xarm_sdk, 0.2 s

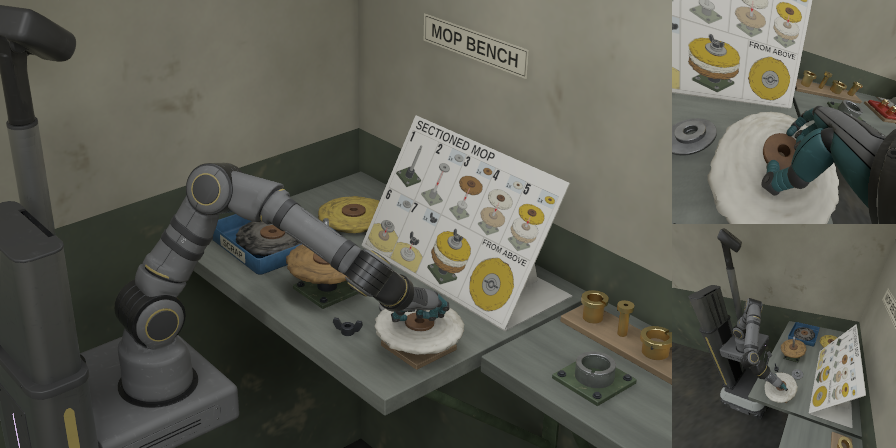R 453 -286 59, 22 38 -90, 87 -50 0, 28, tips 14 13 92, 13 68 92, 5 37 53. Base. Camera -678 -1549 1180, 53 70 -48, 79 -61 -2
arm.set_servo_cartesian([452.7, -285.7, 59.1, -180.0, -25.8, 60.3])
arm.set_gripper_position(293)
arm.move_thumb(14.2, 12.5, 92.3)
arm.move_index(12.7, 68.4, 92.4)
arm.move_middle(5.2, 37.4, 53.4)
base.move(0.0, 0.0, 0.0)

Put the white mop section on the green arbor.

arm.set_servo_cartesian([452.4, -285.0, 81.1, -180.0, -25.8, 60.3])
arm.set_gripper_position(131)
arm.move_thumb(13.9, 31.3, 85.2)
arm.move_index(15.5, 49.2, 84.6)
arm.move_middle(5.2, 37.5, 53.4)
base.move(0.0, 0.1, 0.0)
